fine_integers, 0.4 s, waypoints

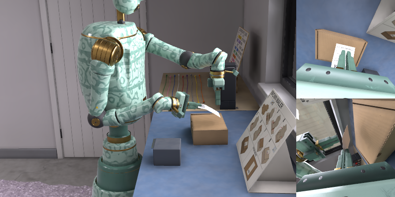R 424 -58 160, 78 58 -22, -23 -5 -97, 0. L 511 -36 175, 1 1 -100, 20 -98 -1, 5. Base. Camera 638 -1770 702, -25 93 -28, 97 24 -4
42372,-5817,16023,-15900,9042,-5935,18,51111,-3571,17482,-31178,-3135,-192,465,0,0,0

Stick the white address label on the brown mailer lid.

42528,-5786,14745,-15904,9040,-5934,29,51149,-3563,16938,-31185,-3128,-187,732,1,1,1
